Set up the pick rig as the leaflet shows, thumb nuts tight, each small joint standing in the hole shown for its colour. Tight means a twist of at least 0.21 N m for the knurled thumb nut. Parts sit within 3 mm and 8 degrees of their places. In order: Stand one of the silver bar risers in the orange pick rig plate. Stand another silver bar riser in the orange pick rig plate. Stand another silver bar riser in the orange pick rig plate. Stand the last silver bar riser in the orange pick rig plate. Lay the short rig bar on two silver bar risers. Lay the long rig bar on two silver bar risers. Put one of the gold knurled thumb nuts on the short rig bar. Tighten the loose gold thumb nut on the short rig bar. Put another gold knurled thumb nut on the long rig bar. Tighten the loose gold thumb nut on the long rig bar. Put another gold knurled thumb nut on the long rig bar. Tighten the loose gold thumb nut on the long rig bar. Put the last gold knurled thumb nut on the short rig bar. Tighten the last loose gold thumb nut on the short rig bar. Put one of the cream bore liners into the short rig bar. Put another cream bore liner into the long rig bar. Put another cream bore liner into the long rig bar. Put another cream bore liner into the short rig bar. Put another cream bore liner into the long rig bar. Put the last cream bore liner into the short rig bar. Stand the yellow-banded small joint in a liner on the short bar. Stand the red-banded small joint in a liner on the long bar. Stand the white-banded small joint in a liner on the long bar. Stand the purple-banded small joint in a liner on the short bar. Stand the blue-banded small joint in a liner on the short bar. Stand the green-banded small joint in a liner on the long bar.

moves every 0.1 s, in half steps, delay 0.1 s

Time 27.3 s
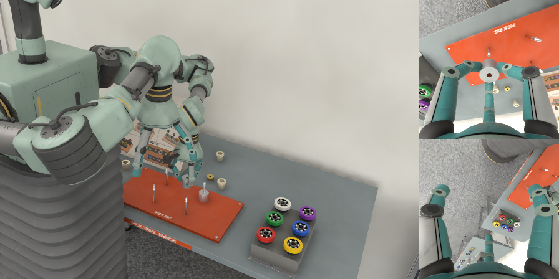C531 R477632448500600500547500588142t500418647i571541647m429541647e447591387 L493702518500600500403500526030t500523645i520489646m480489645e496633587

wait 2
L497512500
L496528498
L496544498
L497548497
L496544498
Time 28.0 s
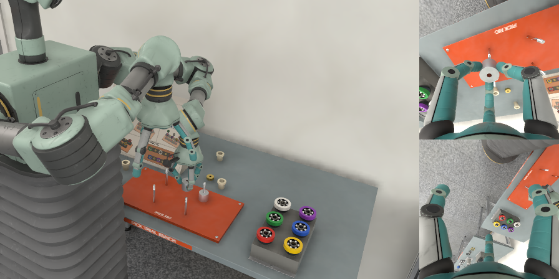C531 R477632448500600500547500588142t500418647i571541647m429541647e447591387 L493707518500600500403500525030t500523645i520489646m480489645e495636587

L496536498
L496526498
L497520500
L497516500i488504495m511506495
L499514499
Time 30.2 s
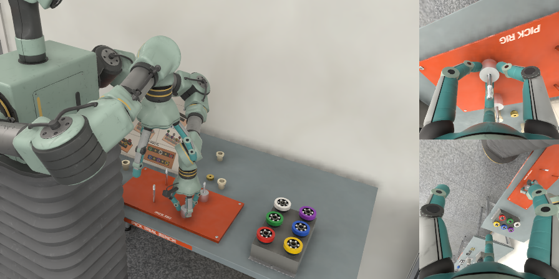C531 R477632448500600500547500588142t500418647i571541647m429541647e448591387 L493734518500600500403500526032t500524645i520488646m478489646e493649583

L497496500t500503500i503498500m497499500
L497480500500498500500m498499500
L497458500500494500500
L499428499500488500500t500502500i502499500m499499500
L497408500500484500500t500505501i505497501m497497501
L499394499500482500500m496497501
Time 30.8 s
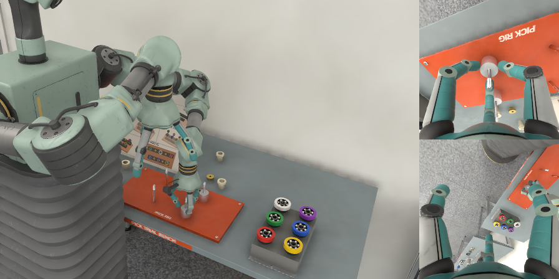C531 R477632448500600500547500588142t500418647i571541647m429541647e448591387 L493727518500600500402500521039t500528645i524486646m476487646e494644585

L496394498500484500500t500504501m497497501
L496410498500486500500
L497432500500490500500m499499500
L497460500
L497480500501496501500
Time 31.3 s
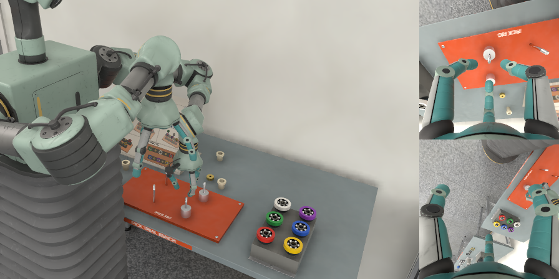C531 R477632448500600500547500588142t500418647i571541647m429541647e447591387 L493709518500600499401500511048t500532646i528484647m472484647e495637587

hold
hold
hold
B497499501
B490495506
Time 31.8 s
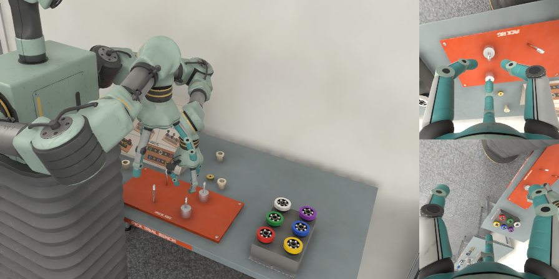C531 R477632448500600500547500588142t500418647i571541647m429541647e448591387 L493706518500600500400500510048t500532646i528484647m472484647e495636587

B479489512
L492496500500500497500 B468482519
B457477524
B448472529
L490494498 B442469532
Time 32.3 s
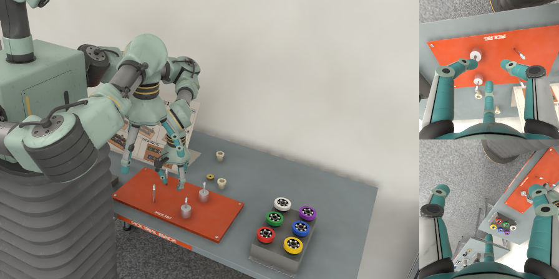C531 R464633453499600500542500591142t500418647i571541647m429541647e435591390 L476707523500600500400500504048t500532646i528484647m472484647e469636593

B439467535
B438466536
B439467535
B443469533
B448472530
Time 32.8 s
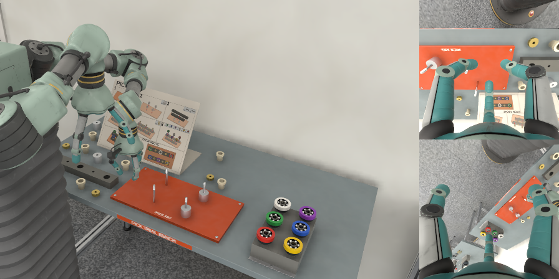C531 R433632461500600500531500595142t500418647i571541647m429541647e413591395 L436706532500600500400500492048t500532646i528484647m472484647e423636600

B456476525
B465481520
B476488513
B488494507
hold
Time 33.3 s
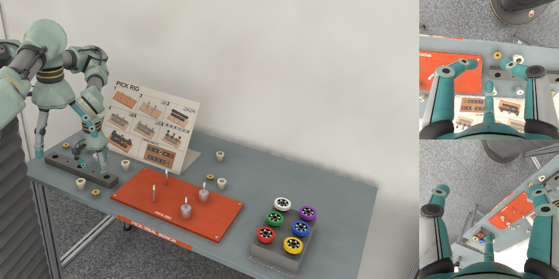C531 R413632463500600500524500597142t500418647i571541647m429541647e401591397 L412706534501600500401501485048t500532646i528484647m472484647e398636602

hold
hold
hold
hold
hold
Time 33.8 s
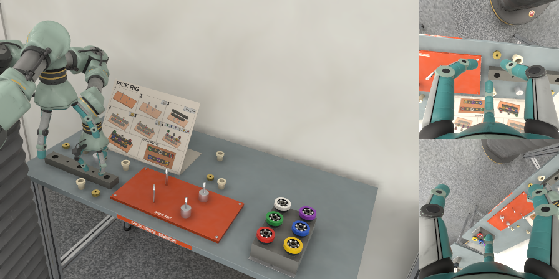C531 R416633464499600500524500597142t500418647i571541647m429541647e401591397 L414707535500600500401500485048t500532646i528484647m472484647e398636602

hold
hold
hold
L489506515500486500500
L474512534500470500500
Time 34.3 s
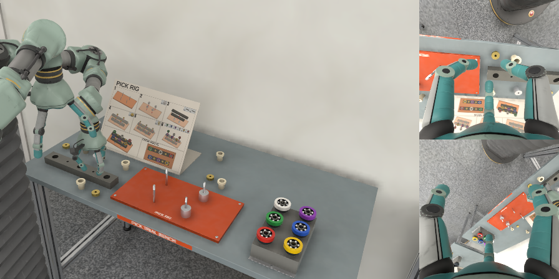C531 R414632463500600500524500597142t500418647i571541647m429541647e401591397 L413707535500600500401500485048t500532646i528484647m472484647e398636602

R493496498 L456522561500450500500
L445530582500436500500
L437534600501424499500
L434536609501420499500
L433532611500420500500
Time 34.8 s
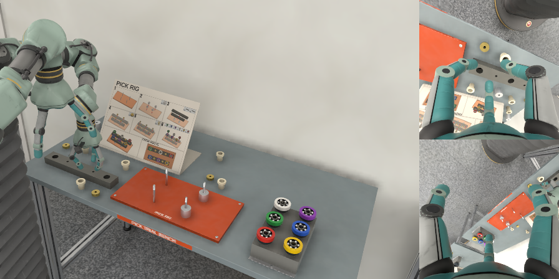C531 R414632463500600500524500597142t500418647i571541647m429541647e401591397 L403713550500600500416500445048t500532646i528484647m472484647e380630614

L435526613500422500500
L437516619500428500500
L437506621500436500500
L444490623500450500500
L451476622500462500500
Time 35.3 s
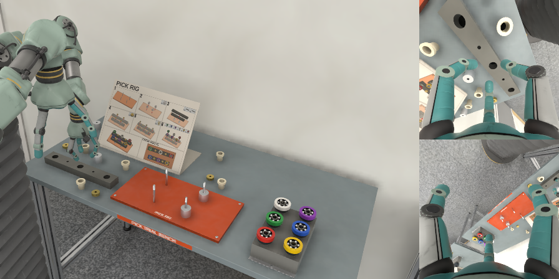C531 R414632463500600500524500597142t500418647i571541647m429541647e401591396 L390718576500600500456500410048t500532646i528484647m472484647e363610622

L461456621500476500500e428398501
L467442619500484500500
L476430616501488499500
L480428612501488499500
L484428614500480500500
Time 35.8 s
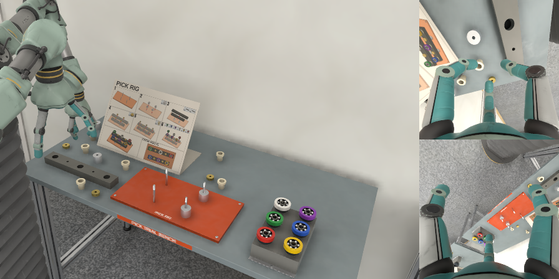C531 R414632463500600500524500597142t500418647i571541647m429541647e401591396 L382708602500600501473501404048t500532646i528484647m472484647e348587620

L483430615500470500500e459436478
L484436620500456500500e451458485
L480442621500446500500
L480450624500436500500
L481458625500428500500
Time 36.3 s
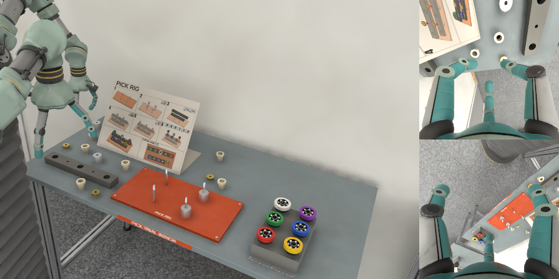C531 R414632463500600500524500597142t500418647i571541647m429541647e401591396 L379694628500600501500501400048t500532646i528484647m472484647e338577616

L484472620500420500500
L487486611500418500500
L491506597500416500500
R497498497 L496524585501416499500
L502546571503416500500
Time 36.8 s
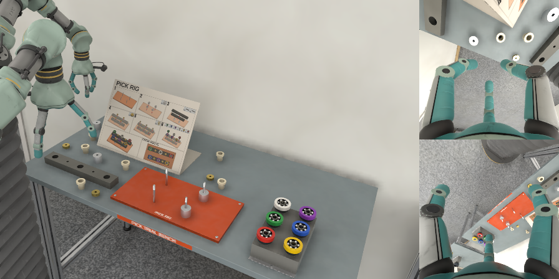C531 R414632463500600500524500597142t500418647i571541647m429541647e401591396 L376691653500600499557500418048t500532646i528484647m472484647e339584619

L507566556503416500500
L514590539501418501500
L518608526500420500500
L521618514501428499500
L520616504503440500500
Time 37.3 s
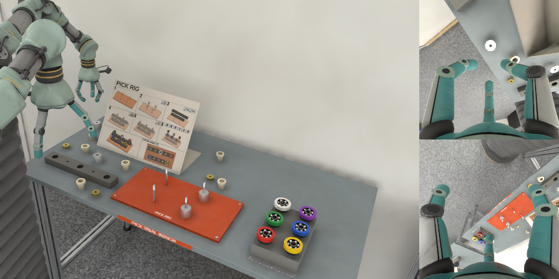C531 R414632463500600500524500597142t500418647i571541647m429541647e401591396 L379709664499600499594500466048t500532646i528484647m472484647e351602623

L511596498503462500500
L504572496
L499540499501494499500
hold
hold
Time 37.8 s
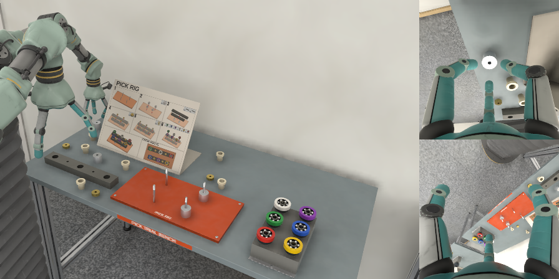C531 R414632463500600500524500597142t500418647i571541647m429541647e401591396 L381727664499600499599500489048t500532646i528484647m472484647e360614622

hold
hold
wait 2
L499510496
L499524496
L499538496
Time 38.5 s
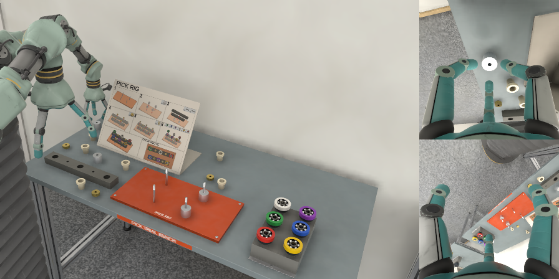C531 R414632463500600500524500597142t500418647i571541647m429541647e401591396 L381729664500600500599500489048t500532646i528484647m472484647e361616622

L499540499t500496500i496502500m504502500
L499538499t500488500i490506500m510506500
L497530497i490506500m510506500
L497518497t500499499i497502499m502501499
Lt500496498i494504497m506503497
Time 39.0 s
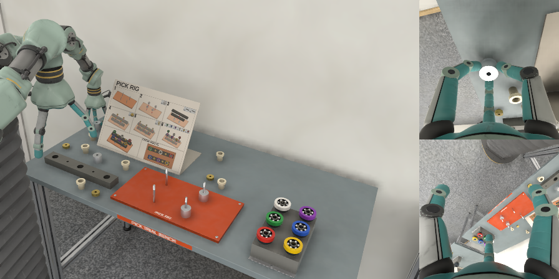C531 R414632463500600500524500597142t500418647i571541647m429541647e401591396 L382736664500600500599500489032t500524647i521488647m479488647e367623620

Lt500492496i489507494m511506494
hold
hold
L499492499t500492497m510506496
L497472497i489506495
L496448498m511506496
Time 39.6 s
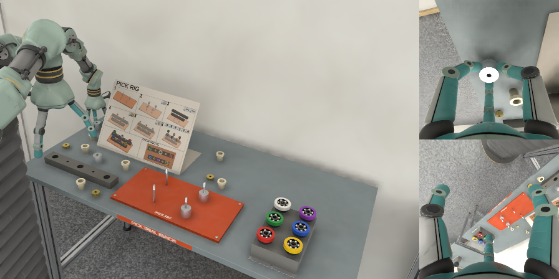C531 R414632463500600500524500597142t500418647i571541647m429541647e401591396 L382737664500600500599500489030t500523646i520489646m480488645e366623620

L493412495500504500500
L488386492500508500500t500491497i488506495m511507495
L481368485500516500500i488507495m512507495
L473364476500526500500
L468368462500540500500
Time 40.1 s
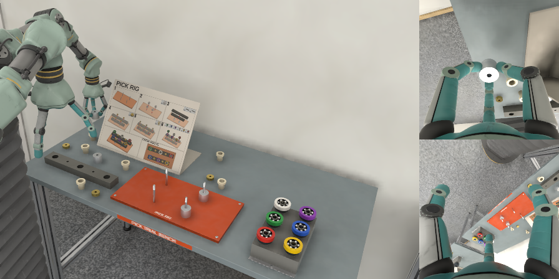C531 R414632463500600500524500597142t500418647i571541647m429541647e401591396 L380717662500600500599500483030t500523646i519489646m480489646e351602623

L464380449500552500500
L471402438500560500500
L479430430499566501500
L497464422499568501500
L516492416499568501500
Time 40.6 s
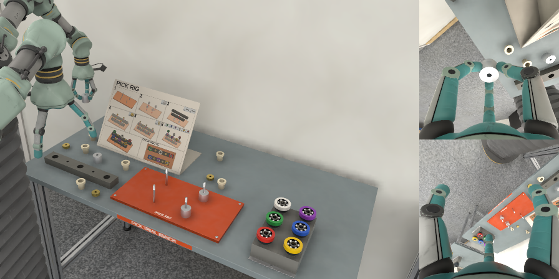C531 R414632463500600500524500597142t500418647i571541647m429541647e401591396 L374696652500600501586501450030t500523646i520489646m480489646e341584619

L541518411499566499500
L561536407499564499500
L577550406497556500500
L584556408499548501500
L591554413500536500500
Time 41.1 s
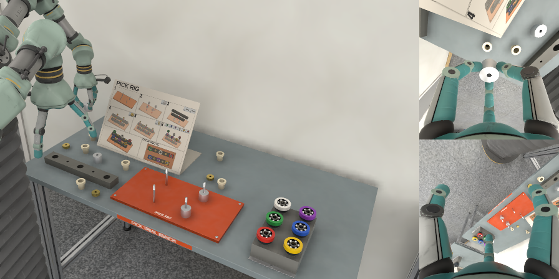C531 R414632463500600500524500597142t500418647i571541647m429541647e401591396 L386701632499600500549501413030t500523646i520489646m480489646e351584619

L596550416499528499500
L600538417
L606528418
L609512418501500499500
L610500416
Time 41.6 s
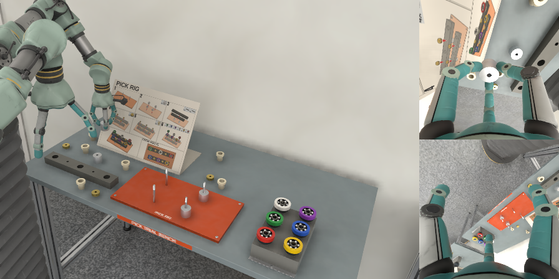C531 R414632463500600500524500597142t500418647i571541647m429541647e401591396 L408711614499600500535500406030t500523646i520489646m480489646e363600621

L609486418501502499500
L608476416501506499500
L603468415501514499500
L601462412500522500500t500490496i488506495
L598458411500532500500
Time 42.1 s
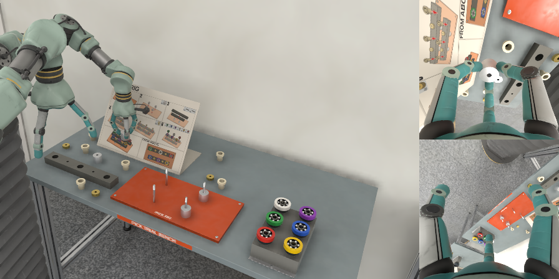C531 R414632463500600500524500597142t500418647i571541647m429541647e401591396 L432708596500600501530501405030t500523646i520489646m480489646e373622618

L598456409499540499500
L597456407501548499500
L594458404501552499500
L594460404501556499500
L591464404500560500500
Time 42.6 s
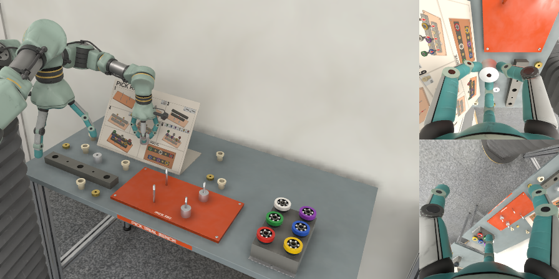C531 R414632463500600500524500597142t500418647i571541647m429541647e401591396 L454699576500600501498501400030t500523646i519489646m480488646e392637606

L590478408500562500500
L581494413500558500500
L558518436501544499500
L533534462501526499500
L509532486
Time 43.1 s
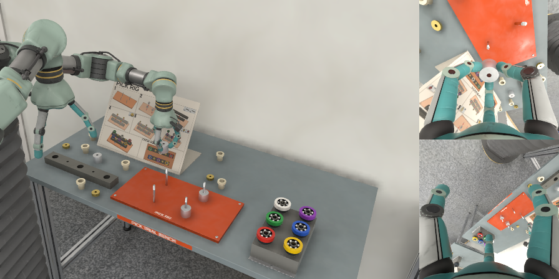C531 R414632463500600500524500597142t500418647i571541647m429541647e401591396 L471697560500600500460500408030t500523646i520489646m480488646e408638592

hold
L494502500499500499500
L496496498
hold
hold
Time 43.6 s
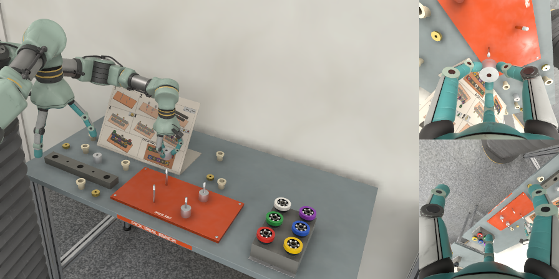C531 R414632463500600500524500597142t500418647i571541647m429541647e401591397 L472702558500600500456500410030t500523646i519489646m480488646e409640590

hold
hold
hold
L497510500
L497526500
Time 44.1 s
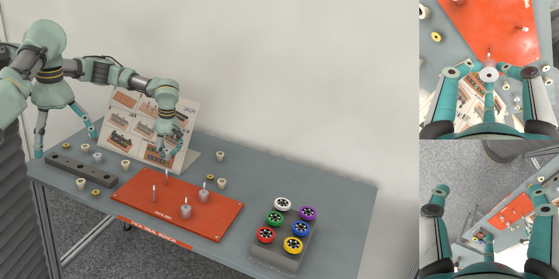C531 R414632463500600500524500597142t500418647i571541647m429541647e401591396 L472702558500600500456500410030t500523646i519489646m480488646e409641590

L499542499
L499546499
L499544499
L497536497
L497526497
